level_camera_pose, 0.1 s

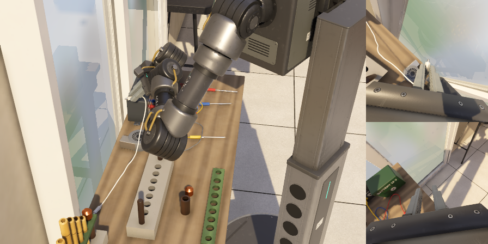R 172 1025 1900, -50 74 45, 66 0 75, 25. L -159 982 1388, -62 78 12, -29 -37 88, 11. Base. Camera 1221, 0 62 79, 100 0 0
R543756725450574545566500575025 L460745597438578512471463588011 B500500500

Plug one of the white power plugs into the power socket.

L467743608437574524487460591000
